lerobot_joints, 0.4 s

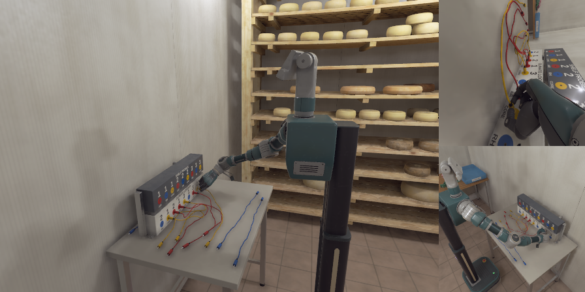R joints 34 50 -44 46 -51 50 30, 614 -406 35, 69 -5 -72, 7 100 0, 2, tips 18 34 107, 19 58 108, 6 45 65, -10 42 57, -22 41 52. Torso joints 802. Base. Camera 121 1009 733, 24 -93 -27, -97 -25 -2
{"j1.pos": 34.4, "j2.pos": 50.0, "j3.pos": -44.3, "j4.pos": 46.5, "j5.pos": -50.6, "j6.pos": 49.6, "j7.pos": 30.3, "grip.pos": 2, "thumb_x.pos": 17.8, "thumb_y.pos": 34.1, "thumb_z.pos": 106.6, "index_x.pos": 18.9, "index_y.pos": 57.7, "index_z.pos": 108.2, "middle_x.pos": 6.5, "middle_y.pos": 44.6, "middle_z.pos": 64.9, "ring_x.pos": -9.9, "ring_y.pos": 42.1, "ring_z.pos": 57.1, "little_x.pos": -22.1, "little_y.pos": 41.0, "little_z.pos": 52.1, "t1.pos": 802.4, "forward.pos": 0.0, "left.pos": 0.0, "turn_left.pos": 0.0}

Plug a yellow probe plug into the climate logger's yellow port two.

{"j1.pos": 35.1, "j2.pos": 49.4, "j3.pos": -44.4, "j4.pos": 45.4, "j5.pos": -50.7, "j6.pos": 50.1, "j7.pos": 30.1, "grip.pos": 0, "thumb_x.pos": 18.0, "thumb_y.pos": 38.1, "thumb_z.pos": 105.5, "index_x.pos": 19.5, "index_y.pos": 53.6, "index_z.pos": 106.0, "middle_x.pos": 6.5, "middle_y.pos": 44.6, "middle_z.pos": 64.5, "ring_x.pos": -10.3, "ring_y.pos": 42.9, "ring_z.pos": 56.3, "little_x.pos": -21.8, "little_y.pos": 41.0, "little_z.pos": 52.2, "t1.pos": 802.4, "forward.pos": -0.1, "left.pos": 0.0, "turn_left.pos": 0.0}
